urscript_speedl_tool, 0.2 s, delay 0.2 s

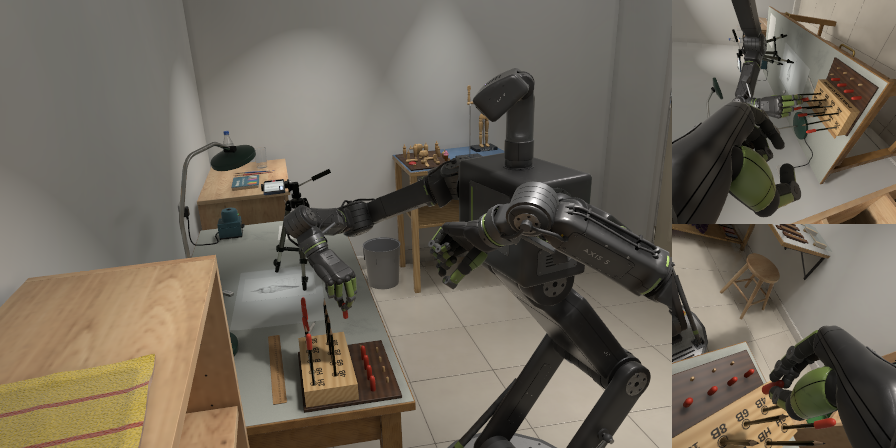R -32 621 1144, 4 100 -3, 68 -5 -74, 3, tips 16 36 124, 24 53 125, 6 54 126, -10 43 56, -22 42 51. L 147 436 862, -67 74 -4, 4 -2 -100, 10, tips 18 -29 106, 18 -64 108, 7 -44 74, -10 -40 66, -21 -39 60. Base. Camera 837, -3 34 94, 100 8 0

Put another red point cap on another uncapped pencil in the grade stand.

speedl(in_tool([-0.099, 0.017, -0.001, 0.17, 0.03, 0.21]), a=5) # right
rq_move(255) # right
set_thumb([0.000, 0.012, -0.006]) # right
set_index([-0.006, -0.012, -0.008]) # right
set_middle([-0.002, -0.008, -0.001]) # right
set_ring([0.000, 0.000, 0.000]) # right
set_little([0.000, 0.000, 0.000]) # right
speedl(in_tool([0.001, 0.000, -0.001, 0.00, 0.00, 0.00]), a=5) # left
rq_move(229) # left
set_thumb([0.000, 0.000, 0.000]) # left
set_index([0.000, 0.000, 0.000]) # left
set_middle([0.000, 0.000, 0.000]) # left
set_ring([0.000, 0.000, 0.000]) # left
set_little([0.000, 0.000, 0.000]) # left
set_base([0.000, 0.000, 0.00])
